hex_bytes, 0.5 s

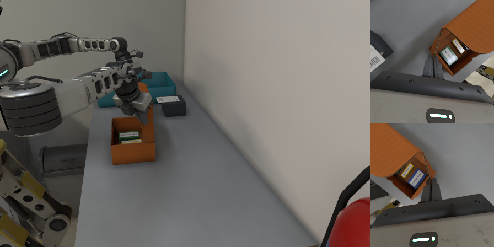R -127 375 799, 23 87 43, 89 -2 -45, 2. L -196 376 1095, 39 88 -28, -61 2 -79, 2. Base. Camera 562, 1 43 90, 100 -3 0

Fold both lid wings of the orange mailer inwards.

8407558205C681DBFEFFA85D8EB832A3B8243D7FFF800800800
